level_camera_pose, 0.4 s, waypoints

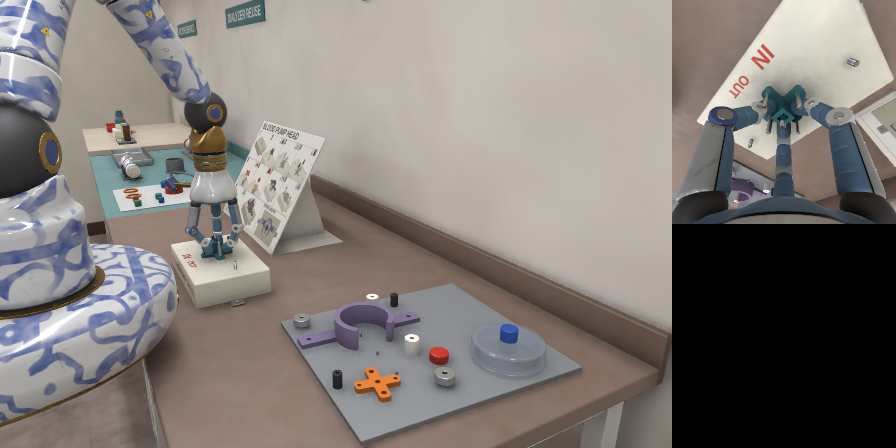R -233 339 911, 0 100 0, 74 0 67, 19, tips 0 -20 146, 16 9 146, -13 7 146. Base. Camera 411, -1 31 95, 100 2 0
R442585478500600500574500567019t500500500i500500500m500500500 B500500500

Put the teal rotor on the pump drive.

R442584478500600500574500567027t500496500i504502500m498501500
